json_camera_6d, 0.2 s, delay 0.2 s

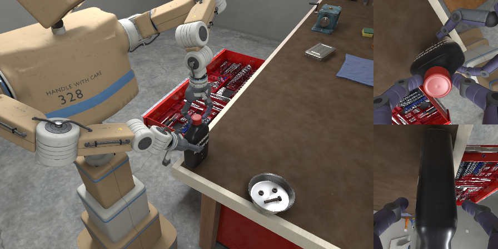R 12 68 996, 44 9 89, -81 -39 44, 73, tips 0 -45 146, 0 44 147. L 40 -23 956, 1 75 66, -91 29 -30, 37, tips 0 29 146, 0 -25 146. Camera 849, -1 -74 -67
{"right": {"position": [0.012, 0.068, 0.996], "rotation": [-0.387, 0.917, 0.097, -0.808, -0.388, 0.443], "gripper": 0.073, "thumb": [0.000, -0.045, 0.146], "index": [0.000, 0.044, 0.147]}, "left": {"position": [0.040, -0.023, 0.956], "rotation": [0.416, 0.600, -0.683, -0.909, 0.285, -0.303], "gripper": 0.037, "thumb": [0.000, 0.029, 0.146], "index": [0.000, -0.025, 0.146]}}

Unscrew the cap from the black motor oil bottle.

{"right": {"position": [0.024, 0.070, 1.018], "rotation": [-0.388, 0.917, 0.097, -0.806, -0.388, 0.448], "gripper": 0.061, "thumb": [0.000, -0.040, 0.146], "index": [0.000, 0.036, 0.147]}, "left": {"position": [0.037, -0.023, 0.958], "rotation": [0.312, 0.629, -0.712, -0.950, 0.214, -0.227], "gripper": 0.051, "thumb": [0.000, 0.034, 0.147], "index": [0.000, -0.033, 0.146]}}
